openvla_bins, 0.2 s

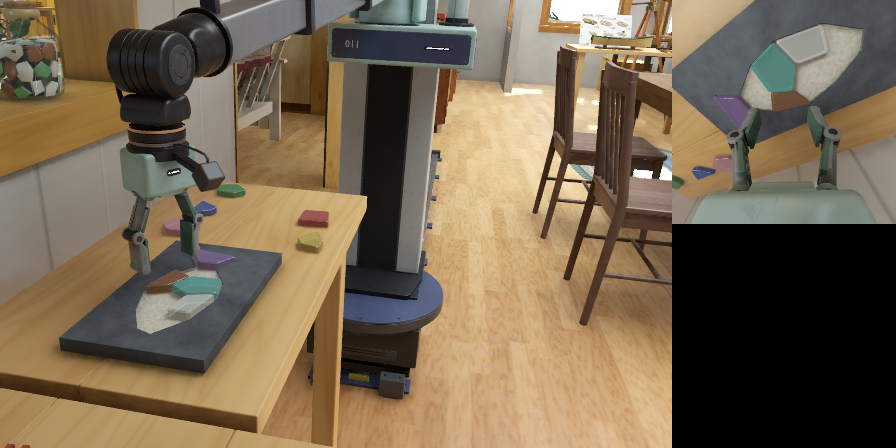R -209 36 722, -4 93 36, -62 26 -74, 60. Camera 357, 4 -93 -36

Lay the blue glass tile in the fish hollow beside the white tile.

125 112 154 127 131 130 160
